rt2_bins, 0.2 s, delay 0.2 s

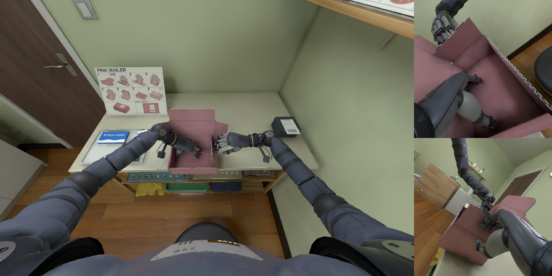R 490 -72 879, 2 62 -78, 3 78 62, 33, tips 16 29 122, 21 74 124, 4 80 124, -12 84 122, -28 85 109. L 510 102 795, 2 -1 -100, -4 100 -1, 96, tips 15 8 124, 21 -101 126, 4 -105 124, -13 -102 121, -28 -100 105. Base. Head 0 52. Camera 123 -1 1450, 62 0 -79, 0 -100 0

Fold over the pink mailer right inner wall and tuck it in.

0 130 136 124 122 128 128 108 128 129 128 128 128 128 128 128 128 128 127 128 128 127 128 128 128 128 128 128 128 6 128 128 128 128 128 128 128 128 128 128 128 128 128 128 128 128 128 128 128 128
